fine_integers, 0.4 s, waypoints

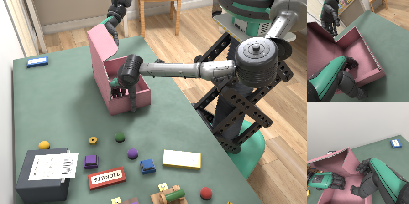R 535 -101 929, 2 86 -52, 98 -12 -16, 48, tips 15 16 124, 21 79 125, 4 79 125, -13 79 121, -27 81 109. L 524 89 821, 0 8 -100, -14 99 8, 83, tips 15 3 124, 21 -96 126, 4 -95 125, -13 -97 122, -27 -97 106. Base. Camera 698 795 1482, -27 -69 -68, -93 36 0
53514,-10057,92900,-17389,-13958,-8116,4831,1490,1572,12398,2056,7915,12529,400,7892,12531,-1254,7908,12116,-2707,8109,10922,52392,8938,82083,-2235,31251,1290,8320,1487,271,12390,2103,-9569,12556,403,-9531,12489,-1292,-9715,12166,-2748,-9700,10613,0,0,0

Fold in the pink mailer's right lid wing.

55980,-6248,93491,-19227,-10676,-7998,5423,1489,1179,12398,2177,8091,12521,400,8186,12531,-1255,8201,12116,-2708,8404,10923,52153,9091,80378,-2186,31447,2044,9278,1485,218,12410,2111,-9673,12575,287,-11240,12534,-1287,-9736,12163,-2745,-9725,10622,-1,13,2
